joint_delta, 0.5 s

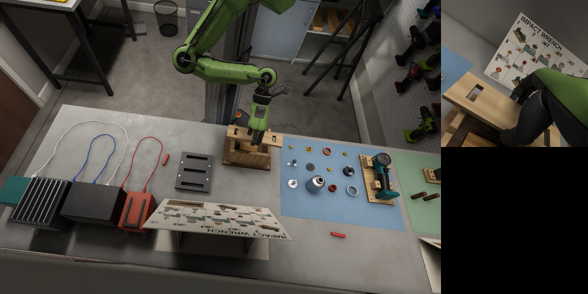R joints -22 44 132 -95 81, 335 -379 188, 2 -5 -100, 53 -85 6, 51, tips 15 12 125, 24 78 126, 7 78 125, -10 36 64. Torso joints 927. Base. Camera 499 -846 940, -27 39 -88, 74 67 7

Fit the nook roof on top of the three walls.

R459486515540490486t501518498i499492499m500491498r500500500 B500500500
